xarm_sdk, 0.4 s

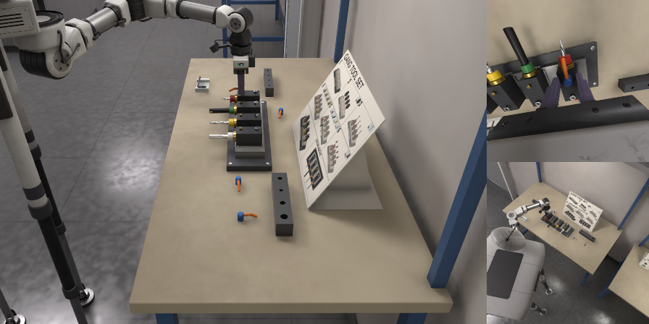R 797 -50 969, 1 0 -100, 43 90 1, 31. Base. Camera 221 -1259 1610, 35 74 -57, 90 -44 0
arm.set_servo_cartesian([796.6, -49.9, 969.3, 179.7, 0.4, 154.7])
arm.set_gripper_position(240)
base.move(0.0, 0.0, 0.0)

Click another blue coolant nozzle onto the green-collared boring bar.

arm.set_servo_cartesian([797.0, -49.6, 979.9, 179.7, 0.4, 154.9])
arm.set_gripper_position(245)
base.move(0.0, -0.2, 0.0)
